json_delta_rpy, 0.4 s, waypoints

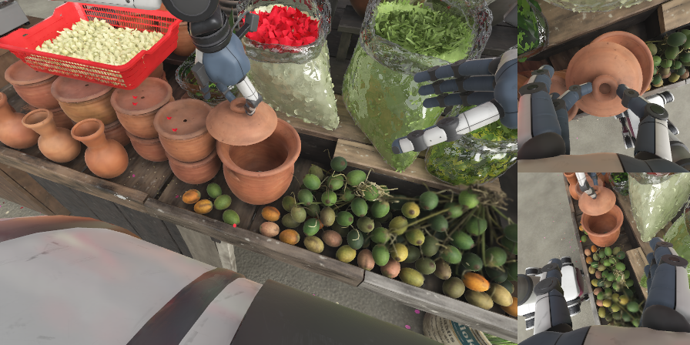R 511 -87 359, 15 74 -65, 97 -23 -4, 126, tips 0 -75 145, 23 74 147, 0 74 147, -23 74 147. L 554 209 270, 27 -11 -95, -40 -92 0, 32, tips 0 27 144, 23 -78 145, 0 -22 146, -23 -78 145. Camera 153 25 609, 58 21 -79, 34 -94 0

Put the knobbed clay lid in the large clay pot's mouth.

{"right": {"position": {"x": -0.1, "y": 0.2, "z": 0.4}}, "left": {"position": {"x": 1.3, "y": -37.3, "z": -28.3}, "rotation": {"roll": -0.3, "pitch": -0.1, "yaw": -4.7}, "grip": 0.14, "thumb": {"thumb_x": 0.0, "thumb_y": -29.5, "thumb_z": -12.7}, "index": {"index_x": 0.0, "index_y": 0.1, "index_z": 0.1}, "middle": {"middle_x": 0.0, "middle_y": 43.8, "middle_z": -24.9}, "ring": {"ring_x": 0.0, "ring_y": 0.1, "ring_z": 0.1}}}
